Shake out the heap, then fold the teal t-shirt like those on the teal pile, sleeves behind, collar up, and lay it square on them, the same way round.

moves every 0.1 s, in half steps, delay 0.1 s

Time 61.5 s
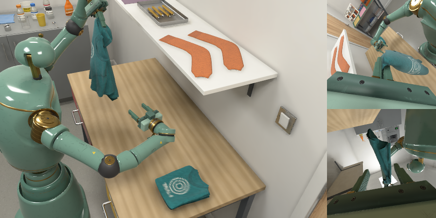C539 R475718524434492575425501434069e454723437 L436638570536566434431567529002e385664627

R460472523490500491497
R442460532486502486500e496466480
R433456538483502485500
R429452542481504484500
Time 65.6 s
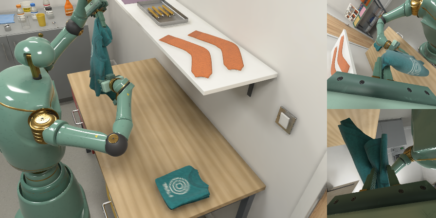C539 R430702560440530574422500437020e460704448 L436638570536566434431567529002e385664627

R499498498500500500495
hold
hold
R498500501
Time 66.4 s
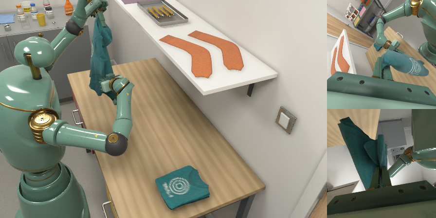C539 R430702560440531574422500437006e460704448 L436638570536566434431567529002e385664627

hold
R498500501
hold
hold
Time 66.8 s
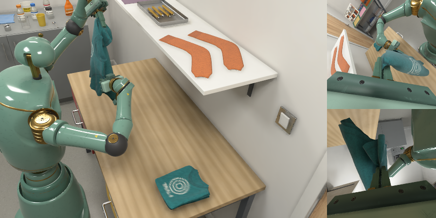C539 R430702560440531574422500437004e460704448 L436638570536566434431567529002e385664627

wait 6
R504496494495502493500 L498508505503494501500
R511492489489506489500 L497516510505488502500
R515488483485508484500 L496522512507484506500
R517488482484510481500 L495526515509480507500
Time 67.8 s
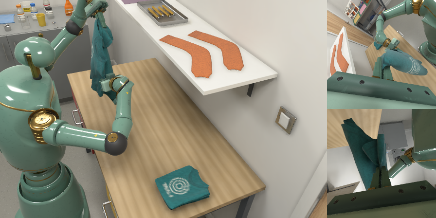C539 R431701559443535574421500439004e460701447 L436640571538567437430566527002e384664629

R520488479483510479500 L496530517509478507500
R520486479482510477500 L497532519509478507500
R523484478479512476500e483438490 L496534521509476507500
R527482476479512474500 L494536522512472508500
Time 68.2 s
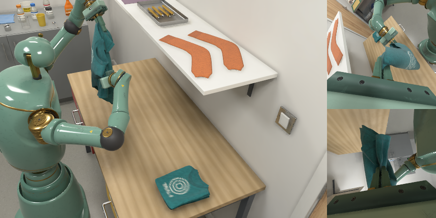C539 R435699554454552572417504444004e458691445 L436646574544573447423561520002e381665632

R528480473476514473500 L492538523512472508500
R527482472475514471500 L495540524513472510500
R527482472475514471500 L495540524513470510500
R529480471475514471500 L493540525513470510500
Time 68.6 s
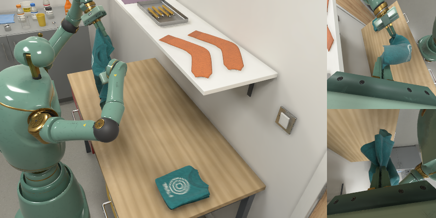C539 R441695549472570566414511451004e454679443 L435655579549579463417555509002e376665636

R528478469475514471500 L493540525513470510500
R528476469475514469500 L493540525513470510500
R530476468475514471500 L493540525512470508500
R528478469475514471500 L493538525512470508500
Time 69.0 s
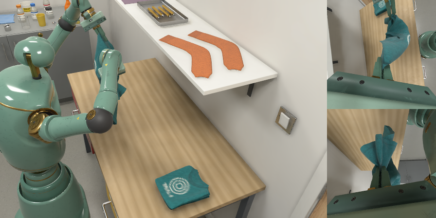C539 R447691543494584554412521457004e449669444 L434663584550585481413550495002e372663638

R527478472476514473500 L493536525510470509500
R527478472476514473500 L492536523510472509500e490492497
R525478472479512474500 L491534521510474509500e492494497
R524478473479510476500 L491532521510476509500
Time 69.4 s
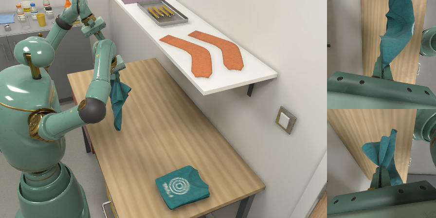C539 R453686536515591538413530461004e443659446 L433671590547588498413546480002e368662638

R523478476480510478500e481472512 L492528516509478507500
R519480477483510479500e489482515 L492526516509478505500
R516484481485508480500e495490513 L493522514509480505500
R515486483487508484500e498494512 L496520512506484504500
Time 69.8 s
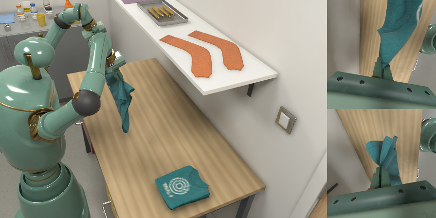C539 R458682531531592524415538463004e439654448 L431678594542590512415543469002e367660637

R509490490 L496510506503492503500
R503496497497502497500 L497504503501496502500
L498498501
hold
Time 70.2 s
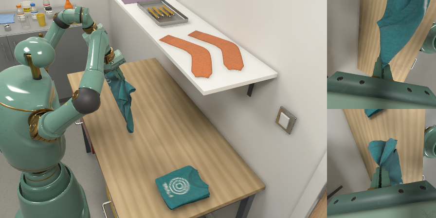C539 R460680529538591517417542464004e439653450 L431681595539591517417542464002e366659637

hold
hold
hold
hold
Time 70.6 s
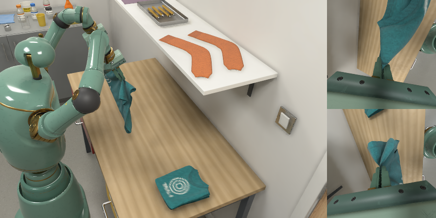C539 R460680529538591517417542464004e439653450 L431680595539591517417542464002e366659637

hold
hold
hold
hold
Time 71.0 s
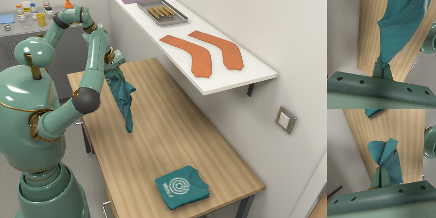C539 R460680529538591517417542464004e439653450 L431680595539591517417542464002e366659637

hold
hold
hold
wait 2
R503496501507498491500 L502496506506498493500
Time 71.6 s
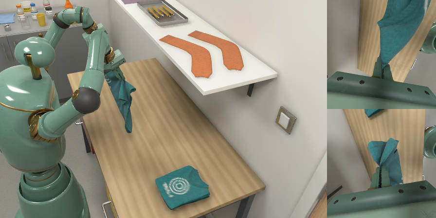C539 R460680529538591517417542464004e439653450 L431680595539591517417542464002e366659637

R508490503513496484500 L505492511514496486500
R512486502518492480500 L506486515518492480500
R514484503521492476500 L508482519521492476500
R517484504524492473500 L509482522524490473500
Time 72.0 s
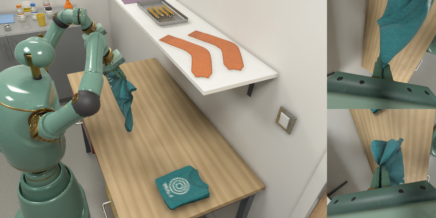C539 R461679530546586524422552465004e439655447 L432679597546585525422552465002e365658637

R517482506525490472500 L508480525525490472500
R517482504525490472500 L507480523525490472500
R514482503524492473500 L506482521524490473500
R512484502521492476500 L506484519521492476500
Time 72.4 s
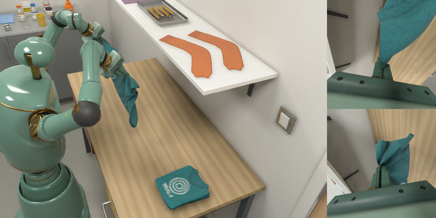C539 R465676531558570541436571470004e440660439 L434675601559570541436571471002e363657637

R514466503518494475500 L508466520519492477500
R538368513523496460500 L533368528522494463500e511488485
R556278520526500448500e489462531 L551280531525496451500e531484470
R542322513518502460500e494470533 L536326524519496462500
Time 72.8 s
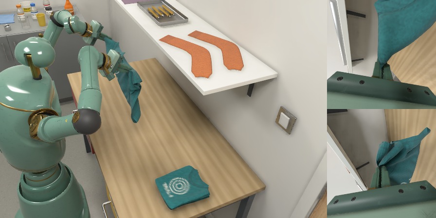C539 R470664533568550553454586479004e440663436 L438663605569550552453586479002e363656636

R513448501505502487500 L509448511509498485500
R477618486491502521500 L475618493492500518500
R451728470481502544500 L449728482481498544500
R458686472483502537500 L454686488484496539500
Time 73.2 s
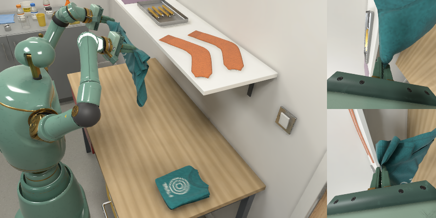C539 R473652534573540555462591483004e441661439 L441651606574540553462591484002e365656635

R486556486493502514500 L482556499493496516500
R525382509507502480500 L523382514510498481500
R550268523519500456500e471436535 L547268526521498457500e527476465
R540308514516500461500 L536310524517498463500
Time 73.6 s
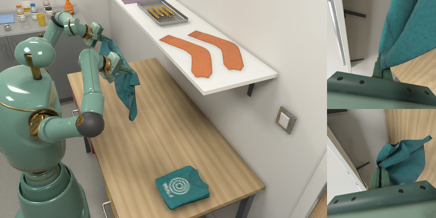C539 R470666533569549553454586480004e443665437 L438665605570549552454586480002e364657636

R513438499507502484500 L510442513507498486500
R478618483493502520500 L475616493492498518500
R452730472481502544500 L449730482481498544500
R458688472483502537500 L453688487484496539500
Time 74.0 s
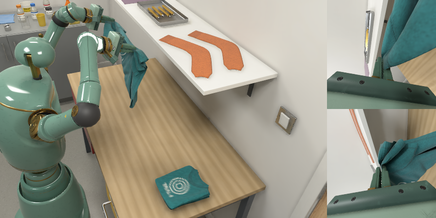C539 R473651534573540556463591483004e441661439 L441651606574540554463591484002e366656634

R481580484 L478582498491496521500
R498516496496502502500 L495516504497498503500
R507508501501502493500 L505508507502498495500
R513510501504502490500 L511510511505498491500
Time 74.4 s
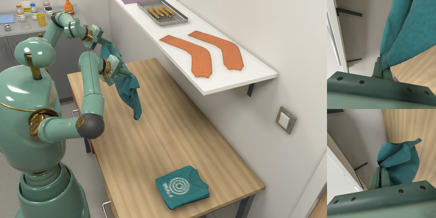C539 R468676532566554552449583477004e443668435 L435675604567555551449583478002e363659638

R514510498505500491500 L512510508507498491500
R508504499504500494500 L505506507
R501500497501502497500
L498500505
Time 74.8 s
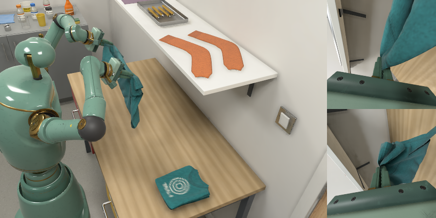C539 R470677533569549554454587480004e444670434 L438677605570549552454587480002e365661639

R500500496
hold
hold
hold
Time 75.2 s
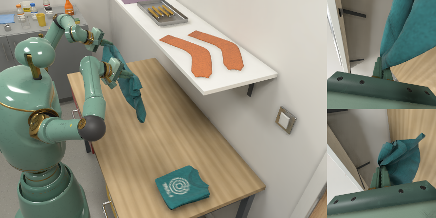C539 R470677533569548554455587480004e444670434 L438677605570549552454587480002e365661639

hold
hold
hold
hold
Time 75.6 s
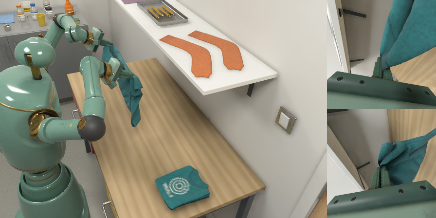C539 R470677533569548554455587480004e444670434 L438677605570549552454587480002e365661639

hold
hold
hold
hold
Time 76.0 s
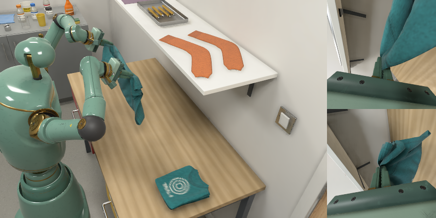C539 R470677533569548554455587480004e444670434 L438677605570549552454587480002e365661639

hold
hold
hold
hold
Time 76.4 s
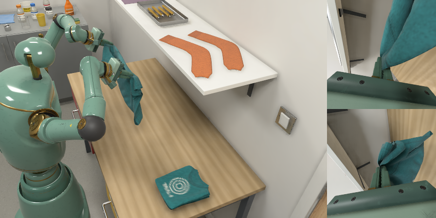C539 R470677533569548554455587480004e444670434 L438677605570549552454587480002e365661639

hold
hold
hold
hold
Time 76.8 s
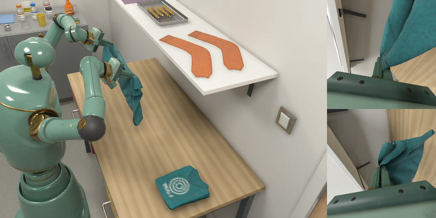C539 R470677533569548554455587480004e444670434 L438677605570549552454587480002e365661639

hold
hold
hold
hold
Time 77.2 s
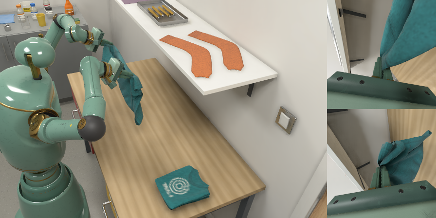C539 R470677533569548554455587480004e444670434 L438677605570549552454587480002e365661639

hold
hold
hold
hold
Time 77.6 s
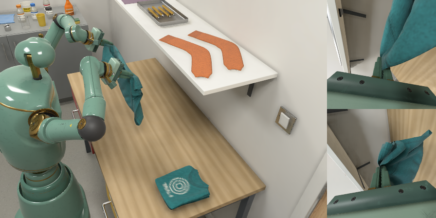C539 R470677533569548554455587480004e444670434 L438677605570549552454587480002e365661639

hold
R503500497 L500500506
R519508503 L516508513
R535516512498502501500 L534516521
R551524520 L551524529499498503500e537540511
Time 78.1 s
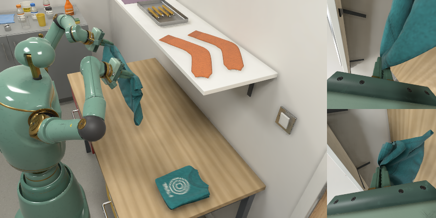C539 R471678533569548554455587480004e445671434 L439678606570549552454587480002e366662640

R561526523499502503500 L557528533
R566530525499500503500 L564532536499498503500
R571534527499500503500 L570534539
R579534528499502503500 L575536541502498504500
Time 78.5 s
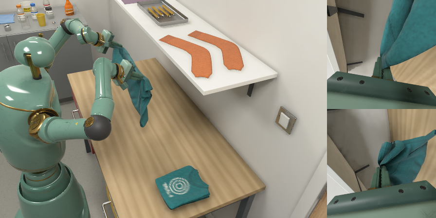C539 R483683539568550553453586479004e449674439 L451683611569551552453586479002e373670641

R581536530499502503500 L578538542
R584538531499502503500 L580538543499496503500
R584538531499502503500e520518539 L580538543499498503500
R584538531499502503500 L580538543501498502500
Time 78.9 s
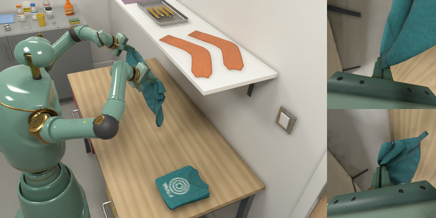C539 R499691546567552553451584478004e454679446 L467691618567553552451584478002e382680641

R581536530 L578538544501498502500
R580534528498502501500 L576536543501498502500
R578534527499502503500 L572534540501498502500
R571532525499502503500 L565532538501498502500
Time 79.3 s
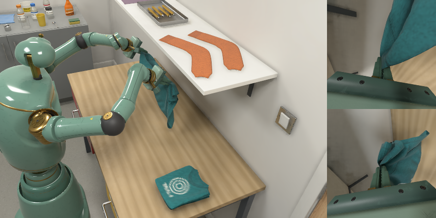C539 R516699553566554552450583477004e459683456 L484699626566555552449583477002e390689637

R565528521 L560530536501498502500
R557522518498502501500 L550526533501498502500
R546520512 L539522527501498502500
R518522501499504503500 L512524514499498503500
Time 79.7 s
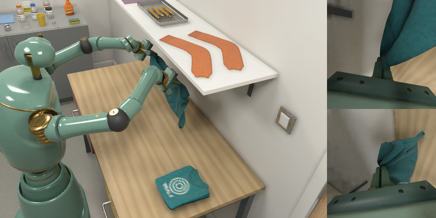C539 R529705559565556552448582476004e461687466 L497705632565556551448582477002e397693631

R491524489497504503500 L486526502500498504500
R472530479496502506500 L467530494499496507500
R464536476497500508500 L459536491497496510500
R460544471495502509500 L454544488497498510500e481506523
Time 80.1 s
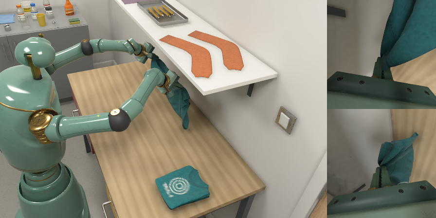C539 R529710559564558551446580476004e462689466 L497710632564558551446581476002e397695632

R454550471495502509500 L449552486497498510500
R447552470496502510500 L441554483496496510500
R443558467496502510500 L439558482496496512500
R444560464496500510500 L440560481496498512500
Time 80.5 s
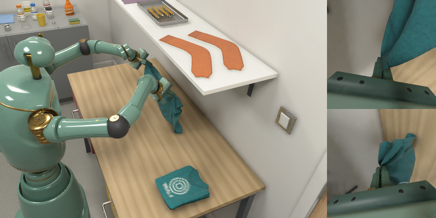C539 R519720554560563549441577474004e461691459 L487720627561563549442577474002e392698637

R443560467494500511500 L440560481496498512500
R441558468494502511500 L438560480496496512500
R441558468496502510500 L438558480496496512500
R443558467496500510500 L438558480498498512500
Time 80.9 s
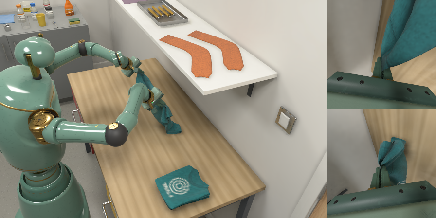C539 R507732549555568548436572472004e460695452 L475732622556568547436572472002e388702641

R443558467496500510500 L440560479498498512500
R441558468494502511500 L440560481496498512500
R441558468496502510500 L439560482496496512500
R441560468496500510500e493514477 L438560480496496512500
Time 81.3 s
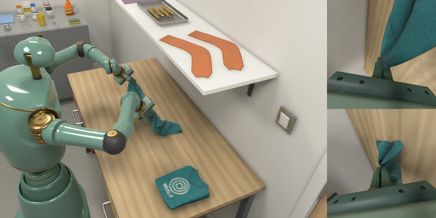C539 R495744544551572547432567470004e459699446 L463744617552573545432567470002e385705644

R443558467496500510500 L438560480498498512500
R441558468494500511500 L440558479498498512500
R441558466494502511500 L440560479498498512500
R441556468496502510500 L440560479496498512500
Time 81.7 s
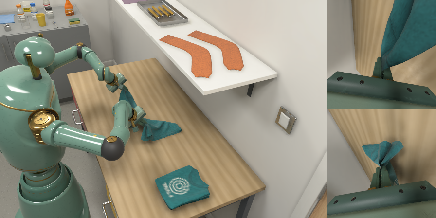C539 R483756538545577546428561468004e458703441 L451756612547577543428562468002e382709646

R441558468496502510500 L437560478496498512500
R441558468496500510500 L437560478496498512500
R446554468495500509500 L442554480497498510500
R465534478496502506500 L461536490
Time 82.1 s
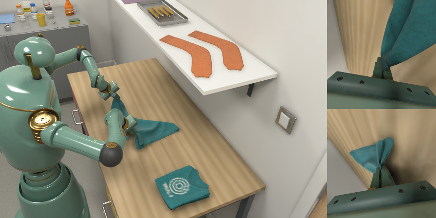C539 R471768533540580544424556467004e457709438 L439768607541581541424555466002e381713646

R485514489497502503500 L482516499
L495504504502498504500
hold
hold
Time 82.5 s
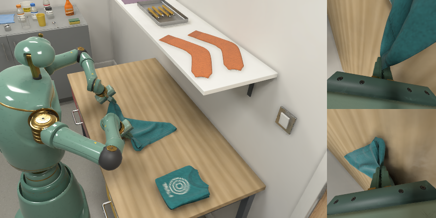C539 R466773531538582543423554466004e456711437 L434773605539583540423553466002e381715646

hold
hold
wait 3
R486520486493504505500 L482520499499498507500
R474538478487504510500 L468540491496498512500
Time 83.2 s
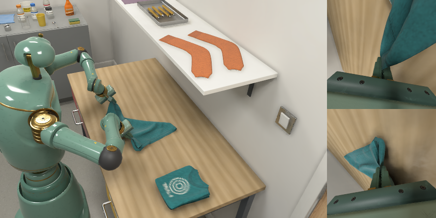C539 R466773531538582543423554466004e456711437 L434773605539583540423553466002e381715646

R469544476485504510500 L463546489497498514500
R471538477487506510500 L466540490497498514500
R475532480490506508500e505504511 L471532492496498512500
R480526482490504508514 L476528495497500510500
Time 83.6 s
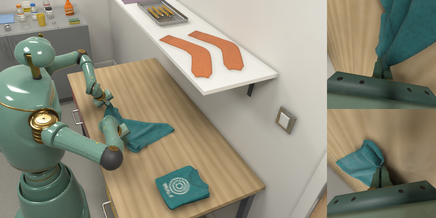C539 R461781528533587536419546464004e457714439 L428780602533587538419546464002e381719646

R490516487493502505511 L483518500
hold
hold
R499502498498500501516
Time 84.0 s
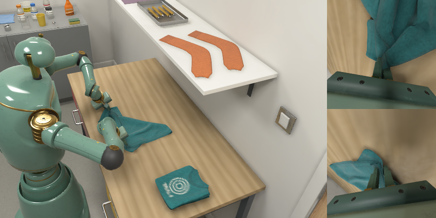C539 R458784526531589533417542464015e457714440 L425784601529588537417543464002e380721646

hold
hold
hold
R490506496497502503504
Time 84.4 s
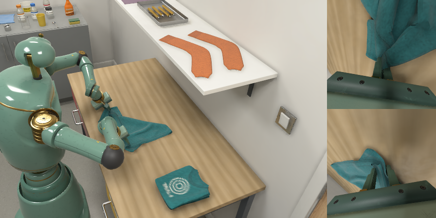C539 R459783526532589533417543464029e457713440 L425784601529588537417542464002e380721646

R490498496494502507500
R485488495489502511505
R487474501488502513500
R488464503485502517504
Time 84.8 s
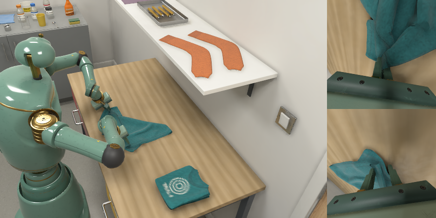C539 R458782526529591529415538463037e458712442 L425784601529588537417542464002e380721646

R488456503482502518500
R486450502480502519510
R482442509480502519500
R481436516480502519509
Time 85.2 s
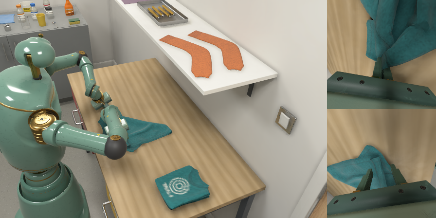C539 R455774526517597517411523461051e460705447 L425784601529588537417542464002e380721646

R480438519481500516500
R482446518483500516510
R484454513486500512500
R487464510489502511500
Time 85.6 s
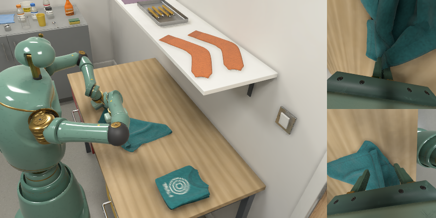C539 R451761530505600504409506460070e462696457 L425784601529588537417542464002e380721646

R491478506494500507500
hold
hold
hold
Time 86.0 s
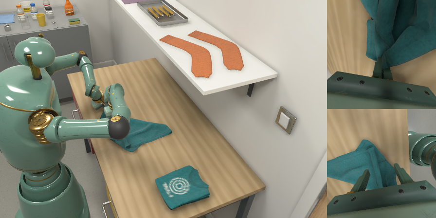C539 R449756532499600499408499460070e462693460 L425784601529588537417542464002e380721646

R500500500
hold
R502500499
hold
R500500500
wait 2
R497522497500496500493
